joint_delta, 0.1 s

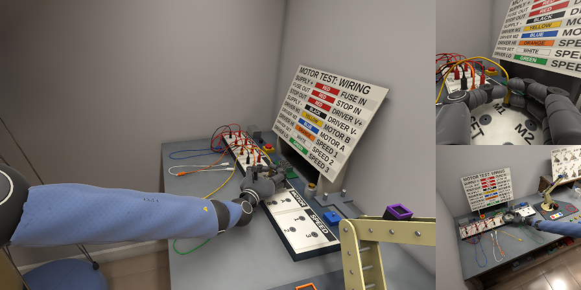R joints 32 35 -61 57 14 31 140, 989 -275 69, 80 59 -3, 59 -80 6, 0, tips 0 -13 159, 15 7 160, -15 12 161. Torso joints 934. Base. Camera 543 -840 538, 34 81 -47, 92 -39 0

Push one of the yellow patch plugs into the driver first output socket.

R499491502482500511498499t500517488i500488492m500484491
